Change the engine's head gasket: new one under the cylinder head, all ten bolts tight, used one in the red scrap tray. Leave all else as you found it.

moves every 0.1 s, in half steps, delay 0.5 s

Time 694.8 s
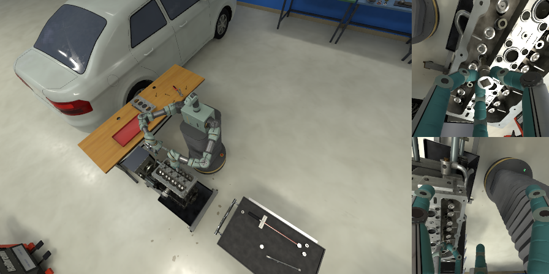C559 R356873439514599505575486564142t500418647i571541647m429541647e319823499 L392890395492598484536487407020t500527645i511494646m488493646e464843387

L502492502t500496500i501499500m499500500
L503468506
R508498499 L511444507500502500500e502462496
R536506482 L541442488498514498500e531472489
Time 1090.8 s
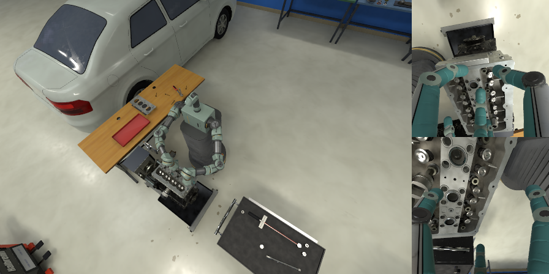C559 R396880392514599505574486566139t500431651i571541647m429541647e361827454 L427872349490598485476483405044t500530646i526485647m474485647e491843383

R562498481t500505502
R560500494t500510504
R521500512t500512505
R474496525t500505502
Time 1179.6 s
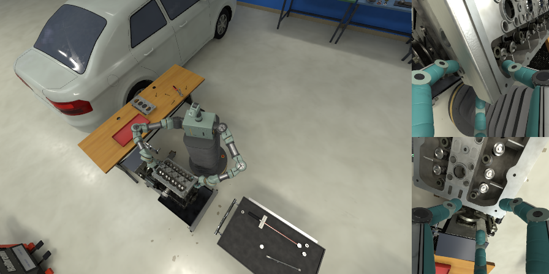C559 R344880395500600495430497429066t500459647i536521647m464521647e315812462 L435911370427565521445426539075t500545646i539477646m461477646e542857385

R488496535500506502500 L479496512500508500500 B503497516
R489496533500506500500 L481496514500506500500 B503497514
R489496531500506500500 L483498512500506500500 B503498513
R491498527500506500500 L485498510 B502498512
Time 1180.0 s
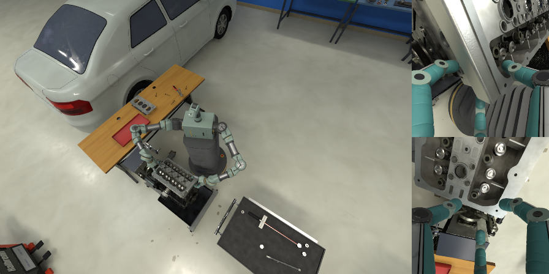C559 R344880395500600496430497429066t500459647i536521647m464521647e312814461 L435911370427565521445426539075t500545646i539477646m461477646e541858387

R493498525500506500500 L487498507500506502500 B502499511
R494496521 L491496507 B501499509
R494496519500504500500 L491496507500504500500 B501499507
R497496514 L495498507 B501499506
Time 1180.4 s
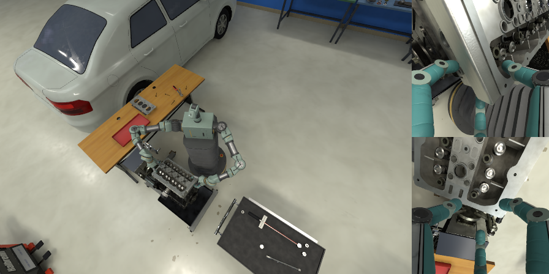C559 R344880395500600495430496429066t500459647i536521647m464521647e310816459 L435911370427565521445426539075t500545646i539477646m461477646e540858388

R497498512 L495498507 B501499505
R499498508 L498498504500502500500
L500498502
hold
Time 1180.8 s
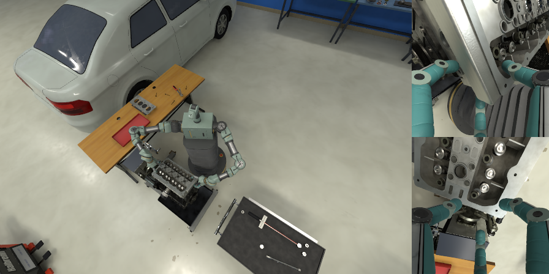C559 R344880395500600495430497429066t500459647i536521647m464521647e308818459 L435911370427565521446426539075t500545646i539477646m461477646e540859390

hold
hold
hold
R502498502
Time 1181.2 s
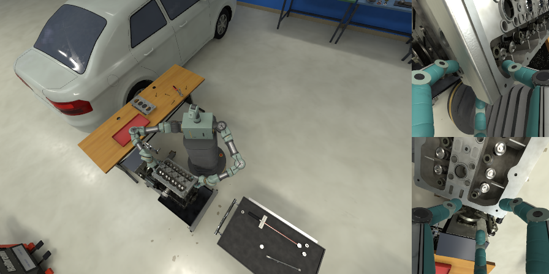C559 R344880395500600495430497429066t500459647i536521647m464521647e308819459 L435911370427565521445426539075t500545646i539477646m461477646e539859390

Re501492494 L502500502e494500501
Re501484494 Le492496503
Re499476494 Le490490505
Re499472492 Le488488505
Re499470492 L502498502e489486507
Re501470492 Le488488505
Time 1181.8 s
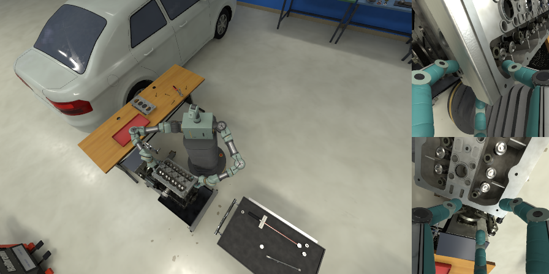C559 R344880396500600495430497429066t500459647i536521647m464521647e308819459 L435911370427565522445426539075t500545646i539477646m461477646e539859390

Re501474492 L502496502e490488505
R502496502 Le492492503
hold
hold
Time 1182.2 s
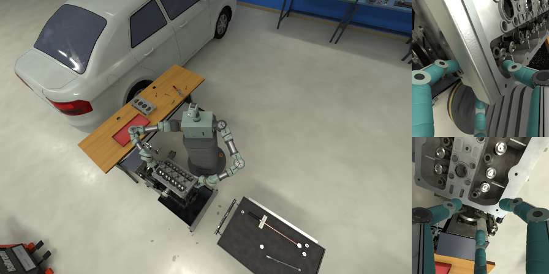C559 R344880396500600495430497429066t500459647i536521647m464521647e307815458 L435911370427565522446426539075t500545646i539477646m461478646e538857391

hold
hold
hold
hold
